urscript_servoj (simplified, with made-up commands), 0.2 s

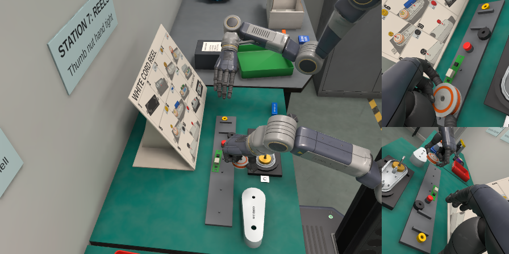R joints 41 28 -22 74 69 -106 -88, 453 -213 118, 3 34 -94, 10 93 34, 96, tips 15 -12 123, 21 106 124, 4 106 125, -13 107 122, -28 104 102. L joints 12 0 -19 109 20 -77 -32, 416 97 85, 1 1 -100, -77 64 0, 30, tips 15 -16 109, 16 -77 111, 6 -44 66, -10 -41 59, -21 -40 54. Torso joints 744. Base. Camera 459 691 794, 12 -72 -69, -99 -11 -6
right: servoj([0.7139, 0.4942, -0.3899, 1.2903, 1.2007, -1.8571, -1.5383])
right: rq_move(0)
right: set_thumb([0.015, -0.012, 0.123])
right: set_index([0.021, 0.106, 0.124])
right: set_middle([0.004, 0.106, 0.125])
right: set_ring([-0.013, 0.107, 0.122])
right: set_little([-0.028, 0.104, 0.102])
left: servoj([0.2095, 0.0003, -0.3249, 1.9050, 0.3414, -1.3508, -0.5667])
left: rq_move(176)
left: set_thumb([0.015, -0.016, 0.109])
left: set_index([0.016, -0.077, 0.111])
left: set_middle([0.006, -0.044, 0.066])
left: set_ring([-0.010, -0.041, 0.059])
left: set_little([-0.021, -0.040, 0.054])
set_torso([0.744])
set_base([0.000, 0.000, 0.0000])

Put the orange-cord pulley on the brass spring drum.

right: servoj([0.7133, 0.4949, -0.3900, 1.2892, 1.2005, -1.8562, -1.5386])
left: servoj([0.1417, -0.1079, -0.3867, 2.0081, 0.2385, -1.3225, -0.4608])
left: rq_move(179)
left: set_thumb([0.015, -0.017, 0.109])
left: set_index([0.015, -0.076, 0.110])
set_base([0.000, 0.000, -0.0001])
